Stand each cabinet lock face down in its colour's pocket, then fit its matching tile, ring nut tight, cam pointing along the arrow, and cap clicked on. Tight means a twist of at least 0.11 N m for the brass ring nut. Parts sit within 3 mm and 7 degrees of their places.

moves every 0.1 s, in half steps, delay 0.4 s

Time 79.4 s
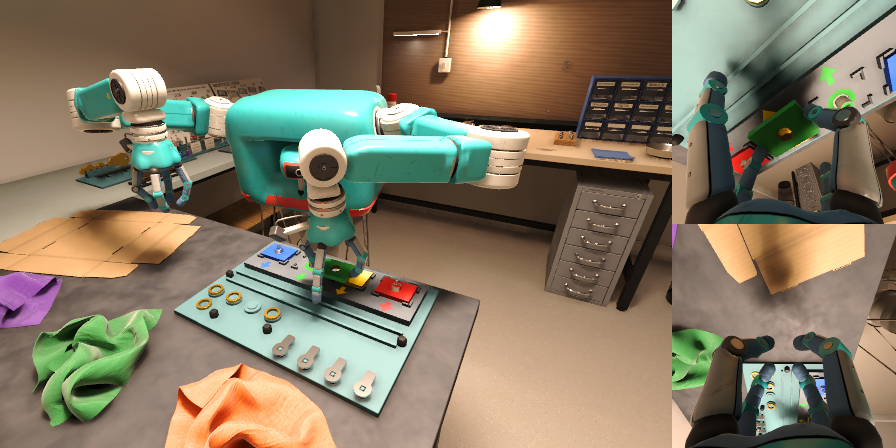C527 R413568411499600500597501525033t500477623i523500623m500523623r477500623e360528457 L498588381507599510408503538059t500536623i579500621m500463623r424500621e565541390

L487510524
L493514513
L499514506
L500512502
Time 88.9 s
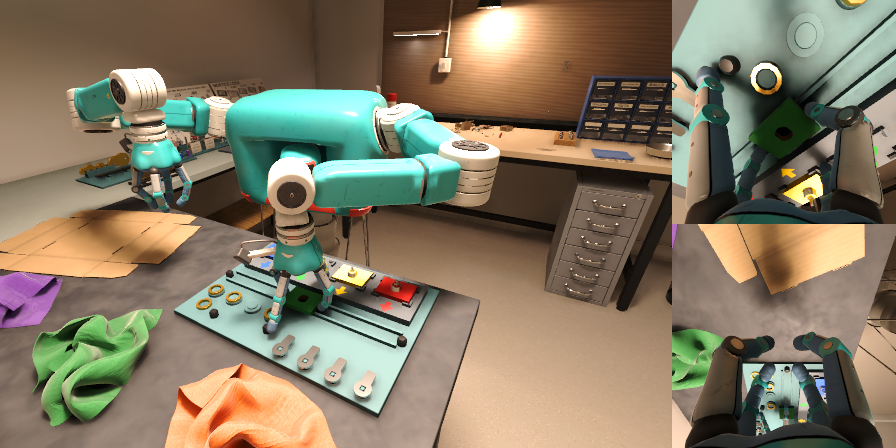C527 R413568411499600500597501525033t500477623i523500623m500523623r477500623e360528457 L485597369503600501414502550064t500539623i585500618m500461623r425500621e553547388

hold
Li502500499r498500499
Lt500501500i506500496r490500494
Li508500494r487500492
Lr486500491
Lr490500493
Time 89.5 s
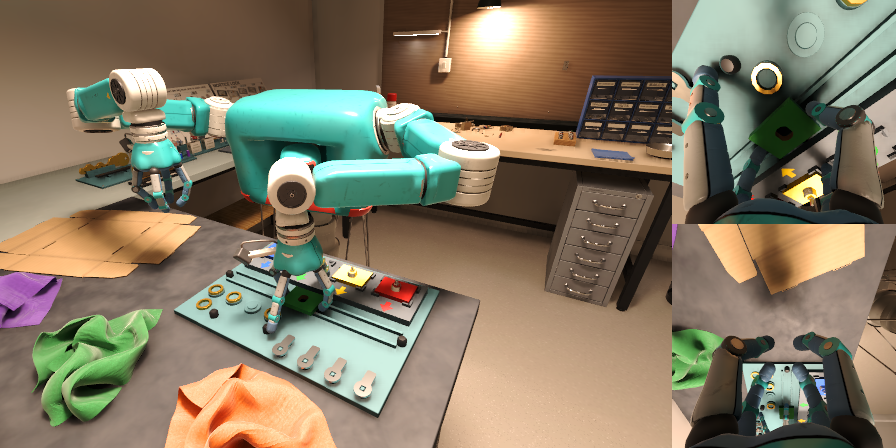C527 R413568411499600500597501525033t500477623i523500623m500523623r477500623e360528457 L485597369502600501414502550066t500540623i585500617m500460623r422500620e553547388

Li503500497r494500495
Lt500496500i503500497m500504500r496500497
Lt500495500i503500497m500505500
L502498502
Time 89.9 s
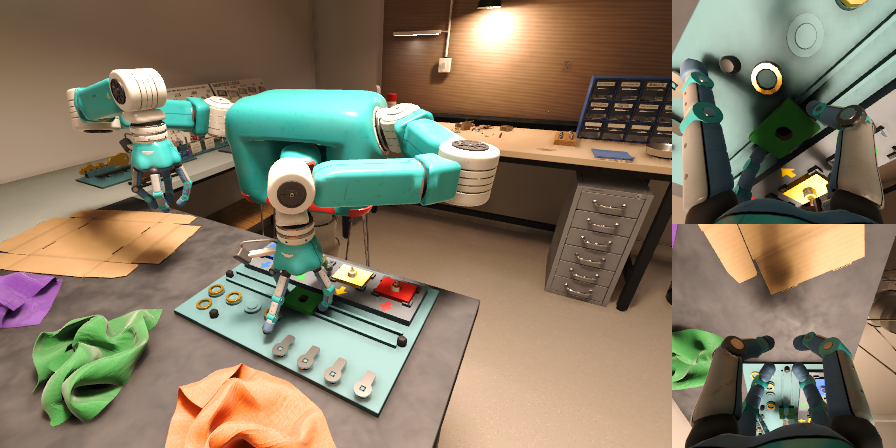C527 R413568411499600500597501525033t500477623i523500623m500523623r477500623e360528457 L485597369502600500414502550067t500540623i593500612m500460623r409500613e553547388

Lt500500501m500501500
Lt500496499i503500498m500508498r501500501
Lt500490498i500500499m500515497r504500503
Lt500486496i497500503m500519495r505500504
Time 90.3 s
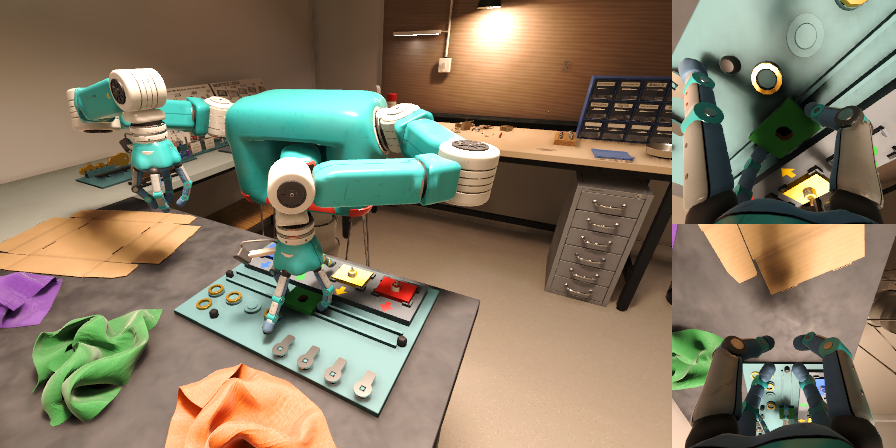C527 R413568411499600500597501525033t500477623i523500623m500523623r477500623e360528457 L485597369502600500414502550061t500537623i593500612m500462623r404500608e553547388

Li495500504r505500504
Lt500485496i495500504m500519495r505500504
L500496500i495500504r505500504
L500484502i494500504r505500504
L501468504i494500504r506500504
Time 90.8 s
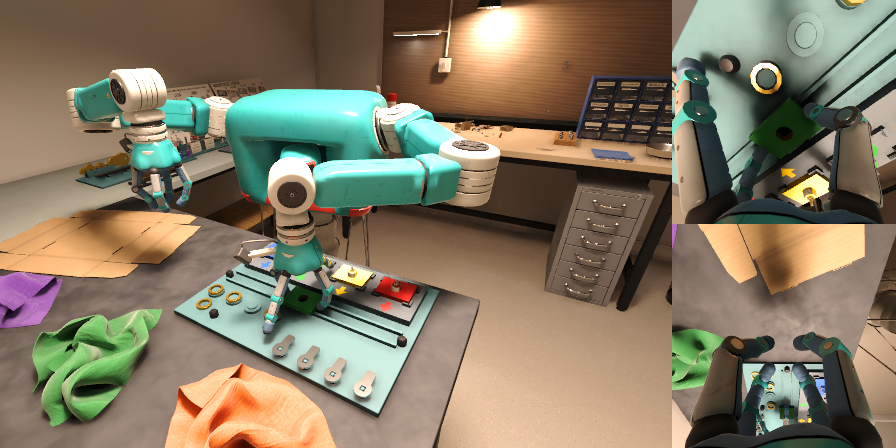C527 R413568411499600500597501525033t500477623i523500623m500523623r477500623e360528457 L485597369502600501414502550059t500537623i592500612m500464623r407500611e553547388

L502454511t500487497i496500502r506500504
L502448521i496500502
L507464546498500498500i497500502r504500502
L511486571i496500502
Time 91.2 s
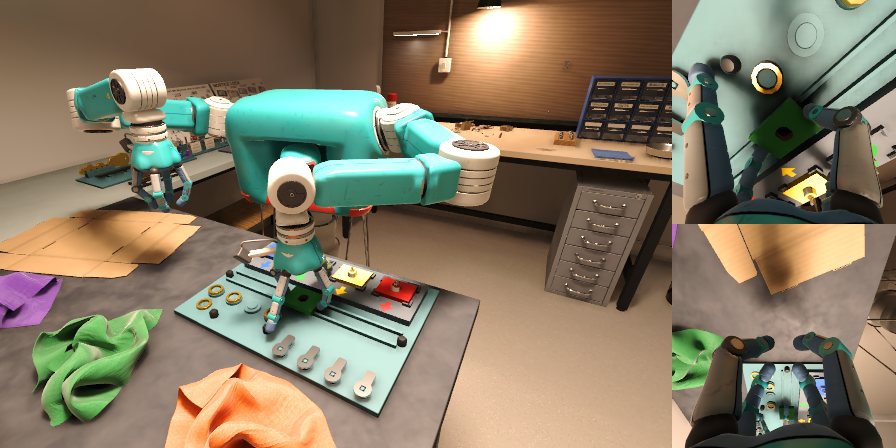C527 R413568411499600500597501525033t500477623i523500623m500523623r477500623e360528457 L485596369502600501414502550058t500536623i587500616m500464623r412500615e553546388

L513498588e520494504
L515502591t500486496i498500501r503500502e518496503
L512504574i498500501r504500502e510502502
L508508551502502500500e506504501
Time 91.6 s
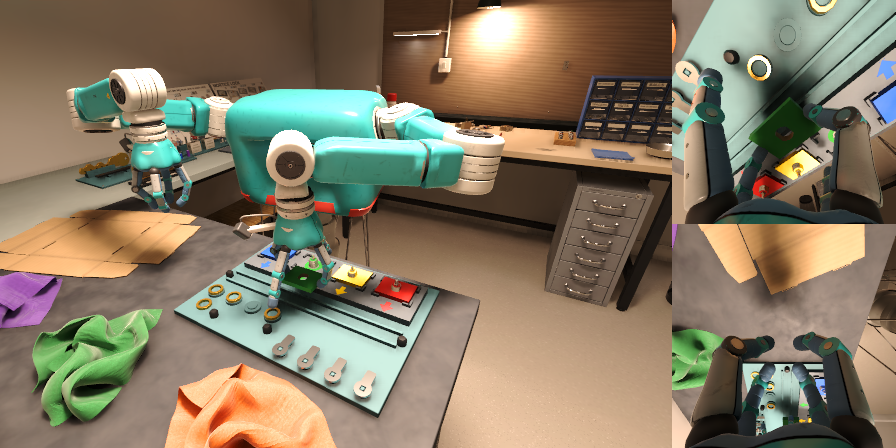C527 R413568411499600500597501525033t500477623i523500623m500523623r477500623e360528457 L486588374503600500414502550058t500536623i582500619m500464623r418500619e554542388

L504512529r501500500
L501514515r501500500
L501510506
L500504502i499500500r502500501
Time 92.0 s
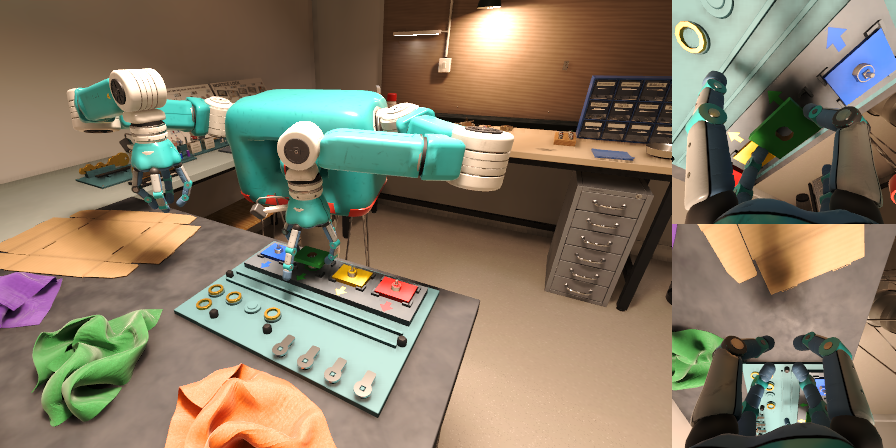C527 R413568411499600500597501525033t500477623i523500623m500523623r477500623e360529457 L488589392503600499414503550058t500536623i579500621m500464623r421500621e558541389

L500500500
hold
Li499500500
hold
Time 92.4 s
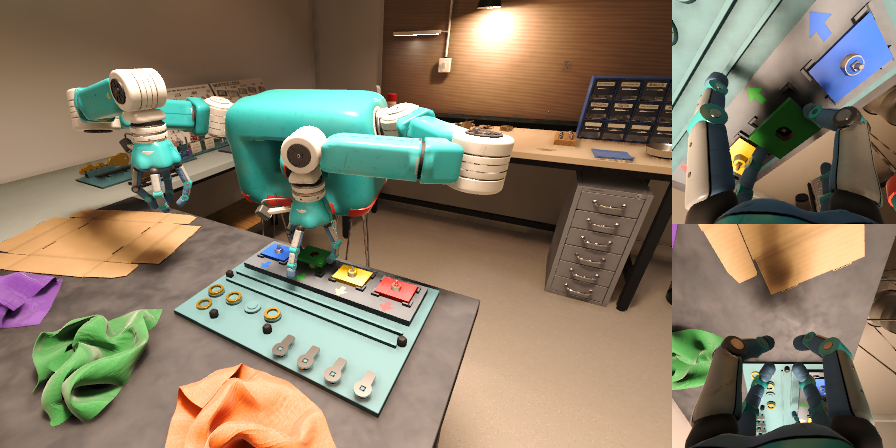C527 R413568411499600500597501525033t500477623i523500623m500523623r477500623e360528457 L489592396503600500414502551058t500536623i578500621m500464623r423500621e558543389

hold
L498498502
L496498501
hold
L500500502
L500502502
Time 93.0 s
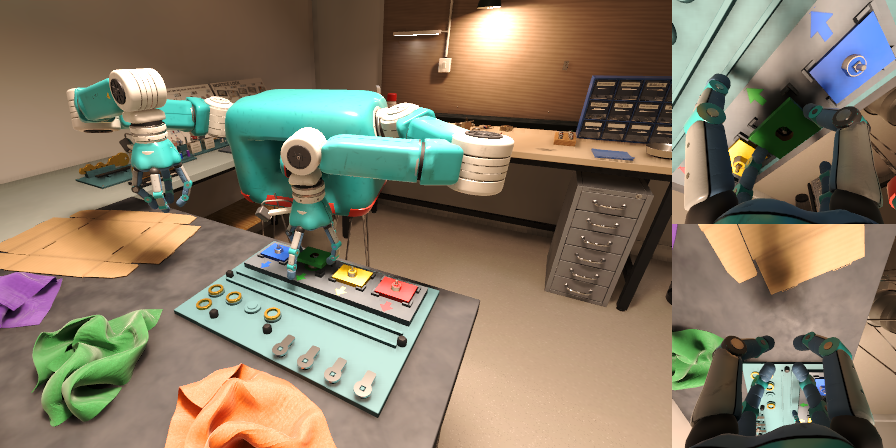C527 R413568411499600500597501525033t500477623i523500623m500523623r477500623e360528457 L488592396503600500414502551058t500536623i576500622m500464623r425500622e558543389

L500502502
hold
hold
hold
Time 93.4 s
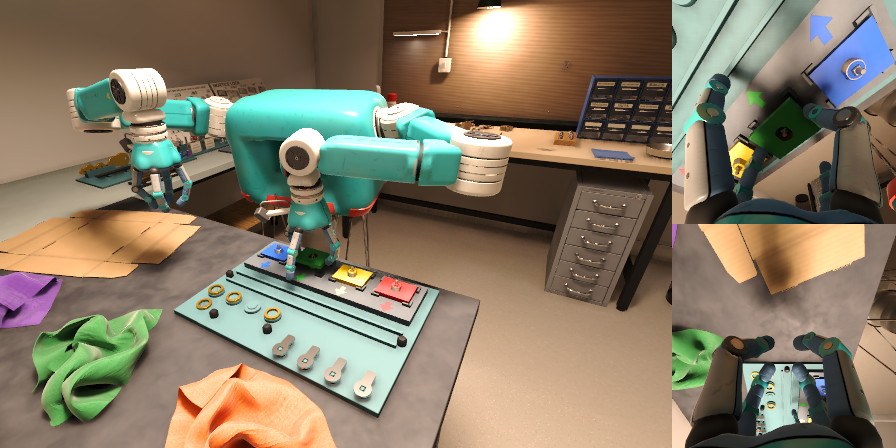C527 R413568411499600500597501525033t500477623i523500623m500523623r477500623e360528457 L488593396503600500414502551058t500536623i576500621m500464623r425500622e558543388

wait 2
L502504502
L502510502
L502510500
L502508500
L500506502502498502500
